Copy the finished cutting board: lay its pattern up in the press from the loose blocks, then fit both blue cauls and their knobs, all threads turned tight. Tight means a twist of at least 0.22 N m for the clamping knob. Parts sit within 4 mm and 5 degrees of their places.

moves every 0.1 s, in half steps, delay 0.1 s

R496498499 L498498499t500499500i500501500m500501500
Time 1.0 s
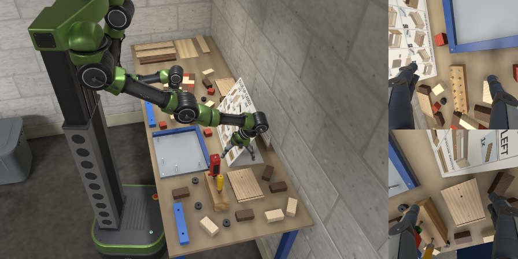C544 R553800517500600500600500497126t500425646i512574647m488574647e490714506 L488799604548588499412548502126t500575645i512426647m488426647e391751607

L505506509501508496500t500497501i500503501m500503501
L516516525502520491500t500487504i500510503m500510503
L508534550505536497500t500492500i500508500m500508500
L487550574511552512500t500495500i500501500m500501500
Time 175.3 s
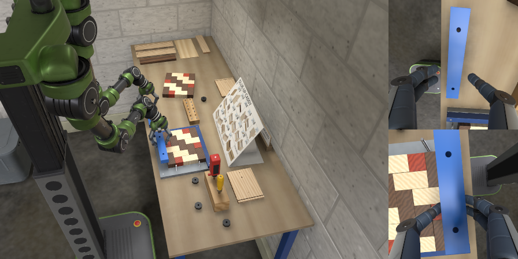C544 R458813552504595471403497478034t500474644i512526646m488526646e420735484 L432814632500600499598501521056t500537646i512464647m488464647e385745548

R523514503
hold
hold
hold
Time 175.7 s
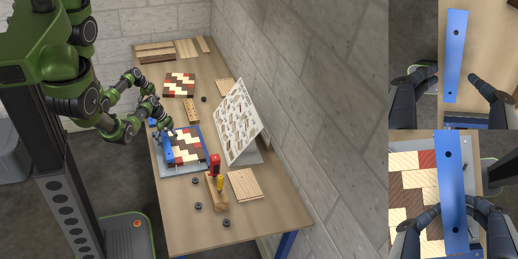C544 R463816554504595468403496478034t500474644i512526646m488526646e423731489 L433816633500600500597500522056t500537646i512464647m488464647e385745549

L498498499
hold
hold
hold
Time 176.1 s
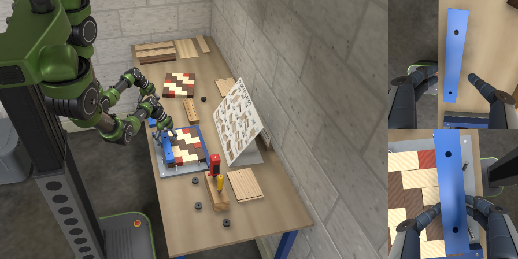C544 R463816553504595468403497478034t500474644i512526646m488526646e423731489 L433816633500600500597500522056t500537646i512464647m488464647e385745549

hold
hold
R498496496 L498498496
L498498496
R498498496
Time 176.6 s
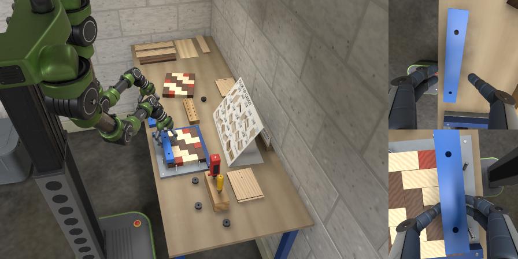C544 R463816553504595468403497478034t500474644i512526646m488526646e423731489 L433816632500600500597500522056t500537646i512464647m488464647e385745549

R498498496
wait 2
R499506502502500494500 L498524496t500496500i500504500m500504500
R497514503503500490500 L500550497t500494499i500504499
R497518503 L500560497t500497500i500503500m500503500
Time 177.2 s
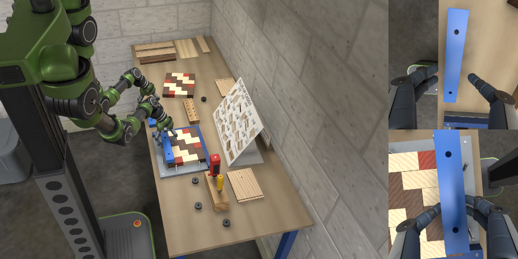C544 R463816553505595469402497478034t500474644i512526646m488526646e423732489 L433817632500600500597500522055t500536646i512464647m488464647e385745549

R497514500501500493500t500511497i500490497m500490497 L498552499t500495500i500505500m500505500
Rt500504499i500496499m500497499 L497534497t500496500m500505500
Rt500499500i500501500m500501500 L497518497t500495500i500505500m500505500
R500502497t500498500i500502500m500502500 Lt500496500i500505500m500505500
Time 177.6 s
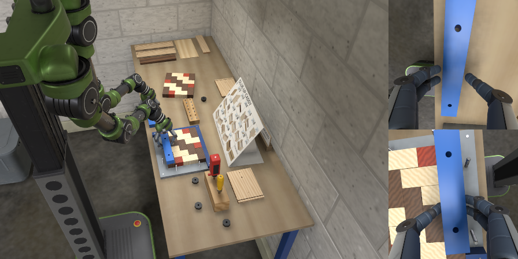C544 R463818554509595469402503478035t500474644i512527646m488527646e422731490 L433826632500600499597500522043t500530645i512470647m488470647e386745551

Rt500496500i500503500m500503500 Li500502500m500503500
Ri500503500m500503500 Lt500491497i500506498m500507498
R500500497t500495501 Lt500484495i500512497m500512497
Rt500495501i500501500 Lt500482494i500514496m500514496
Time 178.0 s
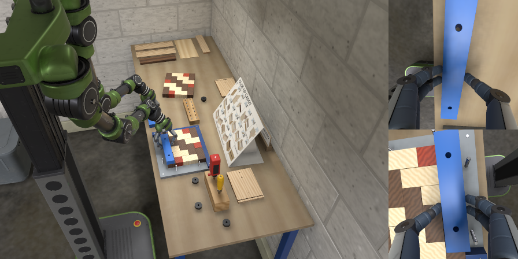C544 R463818554510595469402503478040t500473644i512530647m488530646e422731491 L433827632500600500597500522037t500527645i512473646m488473647e386745551

R499500494502500501500 Lt500482494i500514496m500515496
R502494488509500505500t500496501
R502488481518500507500 L500490497502504501500t500484495m500514496
R505484471531500509500i500501500 L501464493502514501500i500513497
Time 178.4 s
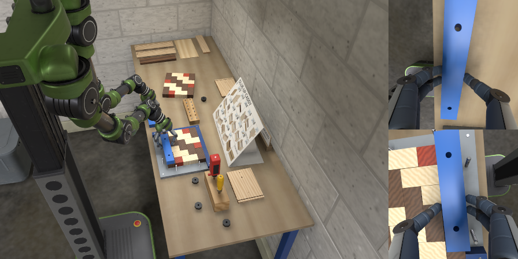C544 R464818554509595471402502478045t500469644i512531647m488531646e422732489 L433827632500600500597500522035t500525644i512474646m488474646e386745551

R505482465537498512500t500502501i500498500m500498500 L503438490500530503500
R504484463538498510500t500504500i500496500m500497500 L508430483502558507500t500485496
R504486470534498509500t500502500i500497500 L515438481503586513500
R502496481521500506500t500505500i500495500m500495500 L521456484506606515500
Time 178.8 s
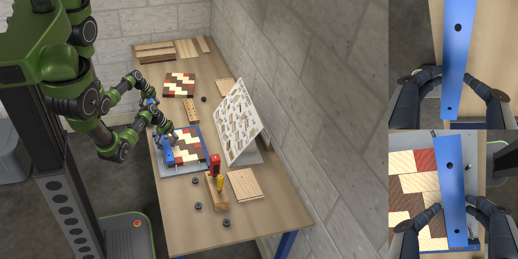C544 R465816549503600491403501478043t500469645i512530647m488530646e419740470 L434819631498600501600502505035t500525644i512474646m488474646e386745551

R502502491t500501500i500499500m500499500 L526470490507614516500
Rt500509498i500493498m500494499 L529482490510616516500t500486496i500512497m500512497
R498500499t500517494i500486496m500487496 L529486490514618514500i500511497
Rt500520493i500483495m500484495 L528486487517616511500t500487496
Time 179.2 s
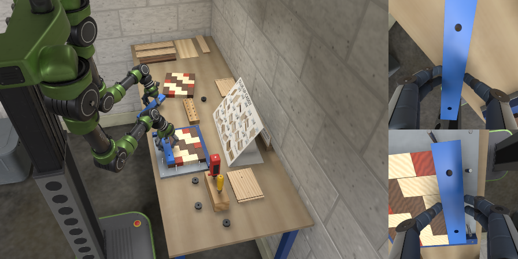C544 R465815547500600500403500478037t500473645i512527646m488527646e418742464 L438813629492599510581513442035t500526645i512474646m488474646e389745557

R498492496t500518494i500484496 L528486484518616507500
R499470494501502498500t500519494i500483496m500484496 L528486487519614502500
R505450491501512498500t500518494 L529488490518616499500
R523454475500544500500 L530492488520616498500
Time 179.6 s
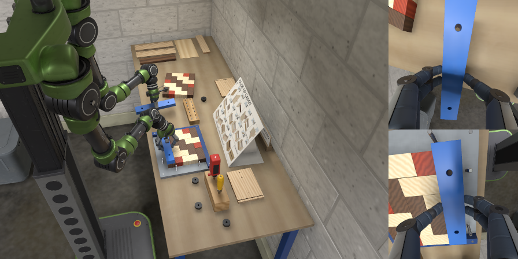C544 R465814547500600500402500478034t500475644i512526646m488526646e418742463 L443811628500597526521525406035t500526645i512474646m488474646e391745558

R545474457500578500500 L533496485520616498500
R562490442500602500500t500516495i500485495m500486496 L530498475517614504500
R569496437500612500500 L526496464518614512500
R571498434500616500500t500515496i500486496m500487497 L517494450516614521500
